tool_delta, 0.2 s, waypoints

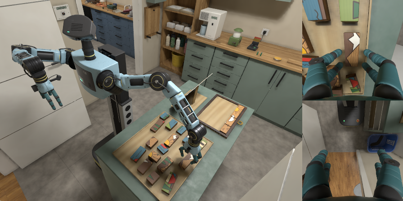R -538 617 690, 0 100 0, 74 0 -67, 112, tips 19 -66 131, 19 66 131, -19 66 131, -19 -66 131. L 231 855 495, 0 100 0, 70 0 -71, 49, tips 19 33 131, 19 -32 131, -19 -32 131, -19 32 131. Base. Camera 1787, 1 66 75, 100 -2 0

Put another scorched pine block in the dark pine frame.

R501500500500500500500 L502499509500500500502t500501500i500499500m500498500r500503500 B500500500
